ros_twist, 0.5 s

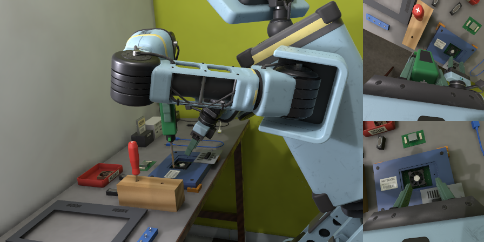R 441 -89 78, 53 0 -85, 3 -100 2, 61. L 425 110 259, -1 1 -100, 27 -96 -1, 42. Base. Camera 7 1003 520, 38 -89 -27, -93 -37 -9

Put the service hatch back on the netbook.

right_twist: {linear: {x: -0.088, y: -0.072, z: 0.004}, angular: {x: -0.03, y: 0.06, z: 0.02}}
right_gripper: {position: 0.064}
left_twist: {linear: {x: 0.000, y: 0.000, z: 0.000}, angular: {x: 0.00, y: 0.00, z: 0.00}}
left_gripper: {position: 0.032}
cmd_vel: {linear: {x: 0.000, y: 0.000}, angular: {z: 0.000}}
